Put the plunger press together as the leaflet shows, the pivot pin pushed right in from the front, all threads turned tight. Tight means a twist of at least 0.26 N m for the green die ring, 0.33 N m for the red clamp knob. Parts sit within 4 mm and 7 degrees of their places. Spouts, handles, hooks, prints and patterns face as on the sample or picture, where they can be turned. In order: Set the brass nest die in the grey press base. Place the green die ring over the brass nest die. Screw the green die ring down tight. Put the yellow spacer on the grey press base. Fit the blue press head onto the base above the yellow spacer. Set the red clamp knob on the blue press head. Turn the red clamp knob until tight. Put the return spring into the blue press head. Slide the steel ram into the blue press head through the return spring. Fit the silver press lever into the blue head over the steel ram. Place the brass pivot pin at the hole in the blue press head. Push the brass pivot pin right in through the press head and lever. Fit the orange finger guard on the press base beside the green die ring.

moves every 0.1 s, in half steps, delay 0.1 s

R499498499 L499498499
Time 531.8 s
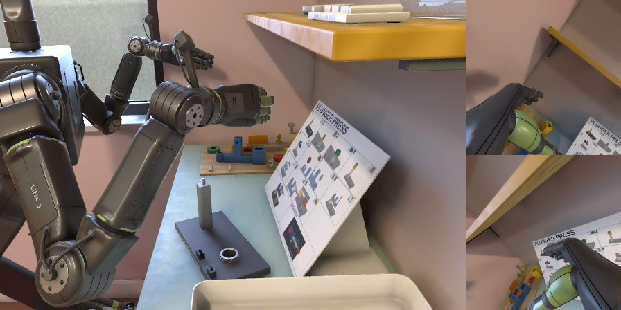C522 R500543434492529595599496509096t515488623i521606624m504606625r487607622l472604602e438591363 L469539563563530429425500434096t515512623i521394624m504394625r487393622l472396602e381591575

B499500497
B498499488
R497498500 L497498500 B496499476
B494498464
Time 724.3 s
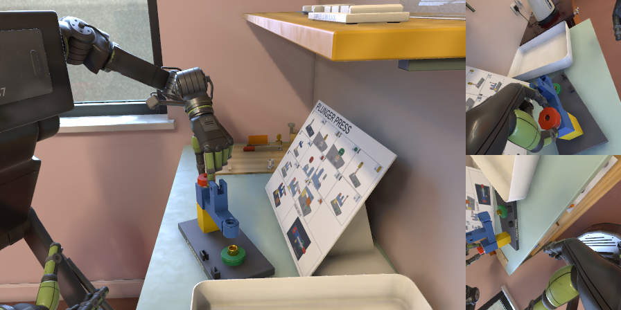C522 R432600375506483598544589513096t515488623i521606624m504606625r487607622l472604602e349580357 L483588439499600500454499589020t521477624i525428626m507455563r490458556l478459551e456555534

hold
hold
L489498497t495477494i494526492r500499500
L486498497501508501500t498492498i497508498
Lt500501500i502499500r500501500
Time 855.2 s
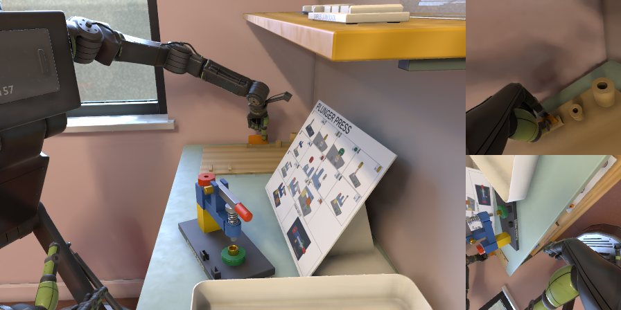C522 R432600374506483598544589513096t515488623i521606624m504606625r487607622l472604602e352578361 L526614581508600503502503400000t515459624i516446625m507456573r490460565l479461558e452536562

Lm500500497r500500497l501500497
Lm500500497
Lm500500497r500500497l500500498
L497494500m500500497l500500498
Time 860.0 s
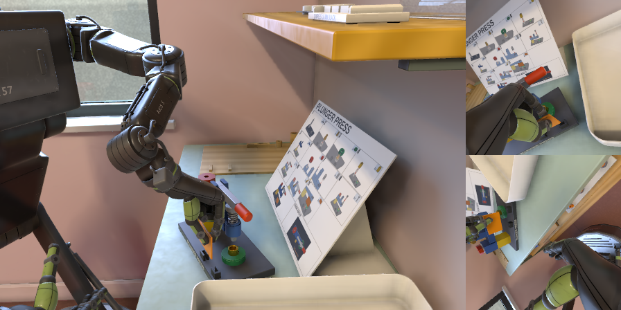C522 R432601374506482598544589513096t515488623i521606624m504606625r487607622l472604602e352578362 L485602397506600495410503456000t516459624i517446625m507455563r490458556l478458551e460531462

Lt502490497r500499500e497512503
hold
hold
hold
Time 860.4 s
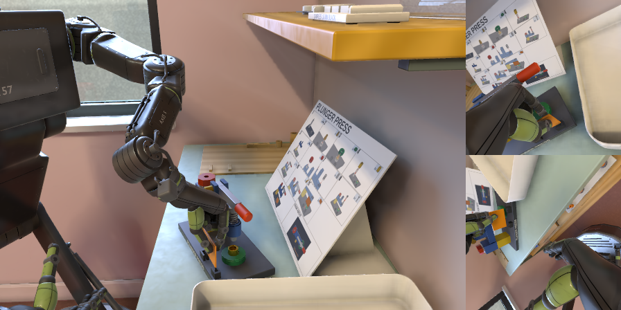C522 R432601374506482598544589513096t515488623i521606624m504606625r487607622l472604602e352578362 L486605397506600494410503457000t516459624i517446625m507455563r490457556l478458551e460535463

hold
L500498506
L501498507
hold
hold
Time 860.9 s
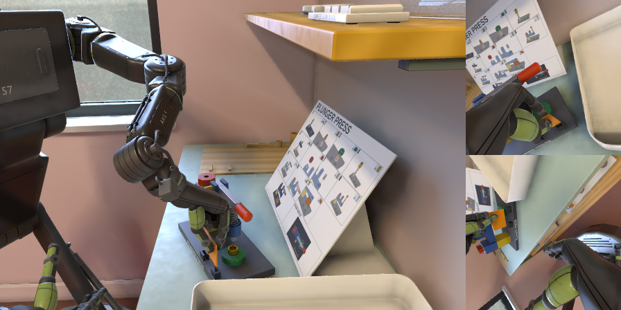C522 R432601374506482598544589513096t515488623i521606624m504606625r487607622l472604602e352578362 L486605397506600494410503457000t516459624i517446625m507455563r490457556l478458551e460535463

hold
L497498503499498499500
L496500504499496496500
L496502504499496493500e493516498
L496502504499494493500
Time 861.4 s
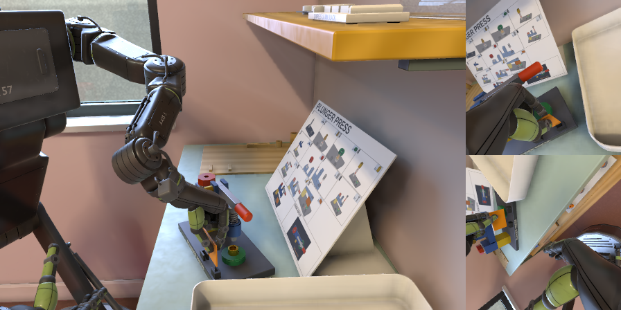C522 R432601374506482598544589513096t515488623i521606624m504606625r487607622l472604602e352578362 L486605397508599494411505456000t516459624i517446625m507455563r490457556l478458551e460536463

L496502504500494494500e489520494
L497500503499496496500
L499500504
L500498503499498499500
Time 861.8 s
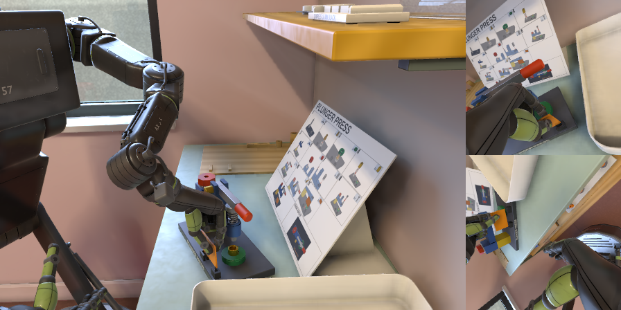C522 R432601374506482598544589513096t515488623i521606624m504606625r487607622l472604602e352578362 L486606397512599494412508452000t516459624i517446625m507455563r490457556l478458551e458539463

hold
hold
L500500503e496510501
L500502503499502501500e497516503
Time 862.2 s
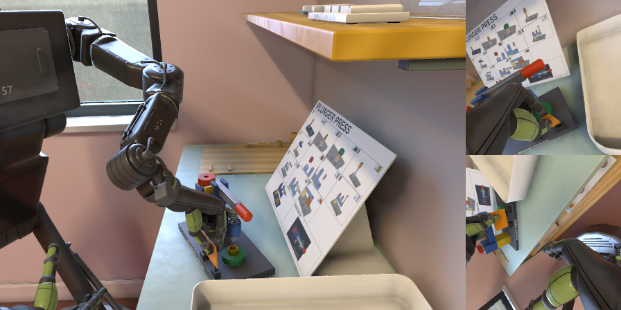C522 R432601374506482598544589513096t515488623i521606624m504606625r487607622l472604602e352578362 L486606397513599493413508452000t516459624i517446625m507455563r490457556l478458551e458540463

L499504504e497516503
L499504504e496512501
L499502504e496508499
L497502506
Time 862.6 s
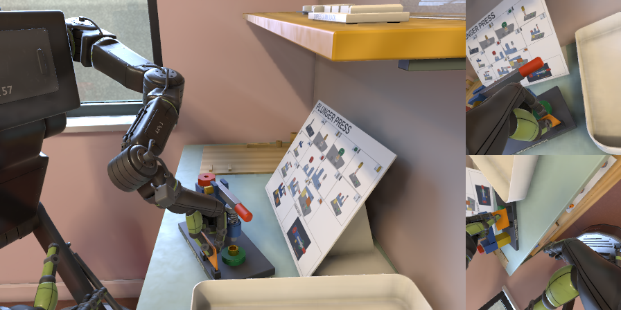C522 R432600374506482598544589513096t515488623i521606624m504606625r487607622l472604602e352578362 L486607398512599493412507453000t516459624i517446625m507455563r490457556l478458551e458543464

L499504504504500501500
L501508501508500503500
L500514497510500504500t503490496
L500518497507500504500
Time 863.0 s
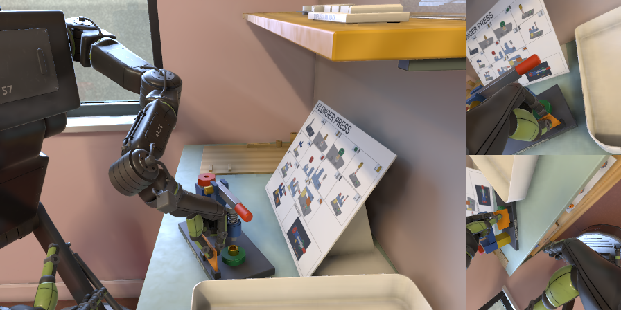C522 R432601374506482598544589513096t515488623i521606624m504606625r487607622l472604602e352578362 L486609398510599497412508453000t516459624i517446625m507455563r490457556l478458551e456543462

L500512500
hold
hold
Lt502493498i501507497
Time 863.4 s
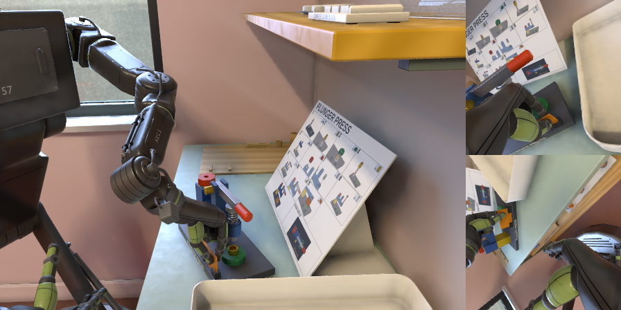C522 R432600374506482598544589513096t515488623i521606624m504606625r487607622l472604602e352578362 L486612397509600499412507453000t516459624i517446625m507455563r490457556l478458551e454544460

Lt500498499i500502499
Lt500501500i500499500
Lt500503500i500497500
Lt501504500i500496500
Lt500503500
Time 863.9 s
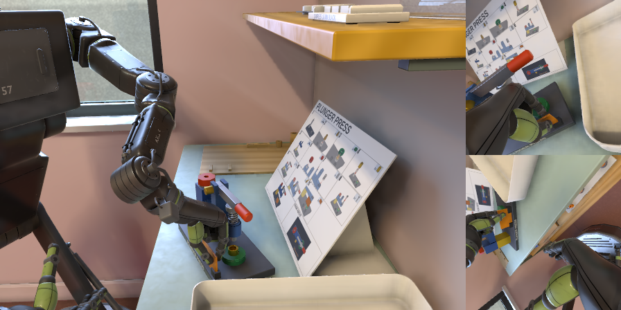C522 R432601374506482598544589513096t515488623i521606624m504606625r487607622l472604602e352578362 L486612397509600499412507453000t516461624i517444625m507455563r490457556l478458551e454544460

Lt500503500m500500502r500501502l500501501
Lt499503500i499498500m500499504r500500504l501503503
L500494503m500501504r500501504l500501504
L499484504t499502500m500502507l500501503
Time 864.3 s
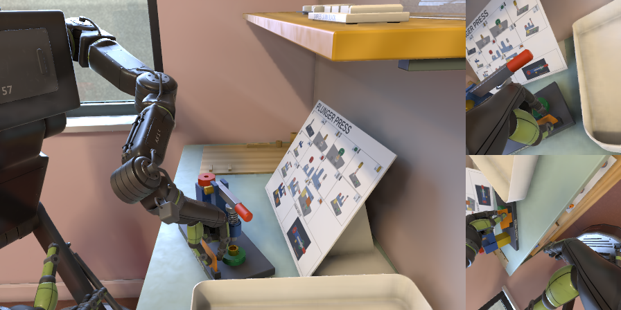C522 R432601374506482598544589513096t515488623i521606624m504606625r487607622l472604602e352578362 L486612397509600499412507453002t516465624i516441625m507455565r490458558l478459552e454544460

L496472504m500501506r500503504l501501506
L486464503m499499504r500502504
L472460502t499508500i499493500m499500502r500501505
L448462501t499514500i499486500m500500502r500500502
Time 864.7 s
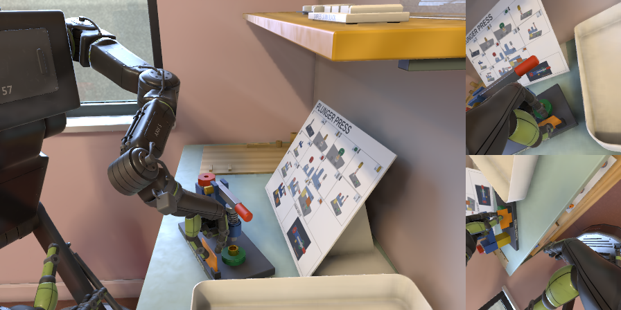C522 R432601374506482598544589513096t515488623i521606624m504606625r487607622l472604602e352578362 L485607397509600499412507453004t515467624i516440625m507456572r490460563l479461558e456542461

L428468497r500500502
L419472495e489494483
L424476496m500500501
L442480498
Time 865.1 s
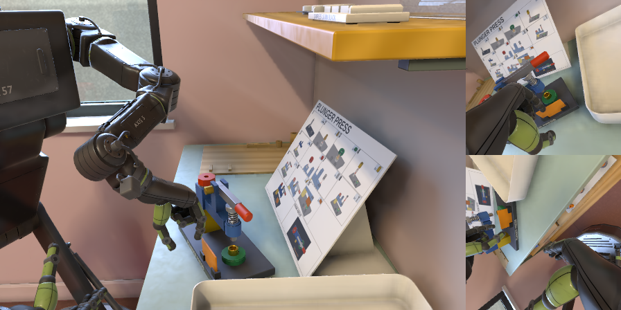C522 R432601374506482598544589513096t515488623i521606624m504606625r487607622l472604602e352578362 L471600397509600499412508453024t514480624i515426625m507456574r490460566l479461559e456541460

L463488499
L483494503
L494496503
hold
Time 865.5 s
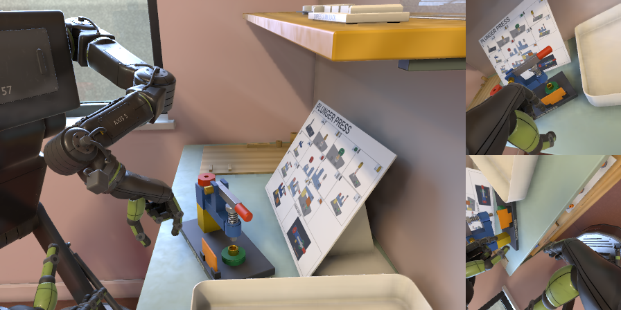C522 R432601374506482598544589513096t515488623i521606624m504606625r487607622l472604602e352578362 L462597396509600499412508453025t514481624i515426625m506456574r490460566l479461559e454541458

hold
hold
hold
hold
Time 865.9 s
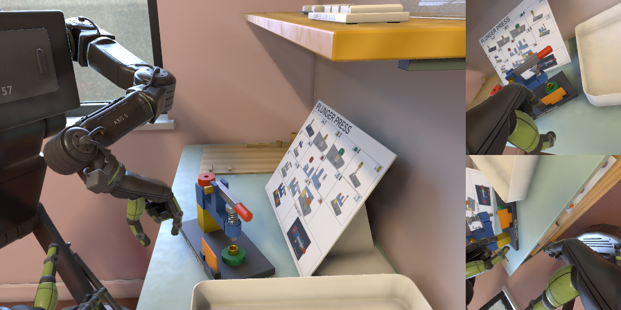C522 R432601374506482598544589513096t515488623i521606624m504606625r487607622l472604602e352578362 L462597396509600499412508453025t514481624i515426625m506456574r490460566l479461559e454541458

hold
hold
hold
hold
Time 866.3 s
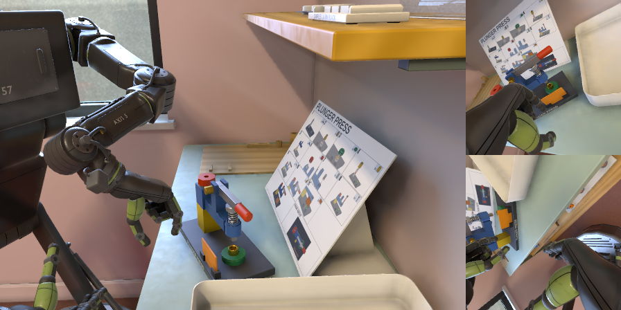C522 R432601374506482598544589513096t515488623i521606624m504606625r487607622l472604602e352578362 L462597396509600499412508453025t514481624i515426625m506456574r490460566l479461559e454541458

done
